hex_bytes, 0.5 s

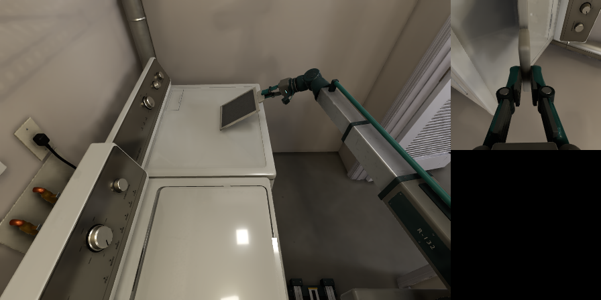R 182 603 924, -79 50 34, -54 -84 0, 11. Base. Camera 1669, -2 74 68, 100 2 0

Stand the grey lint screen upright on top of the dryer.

835C6D8A2C0A7F7690FFF800800800
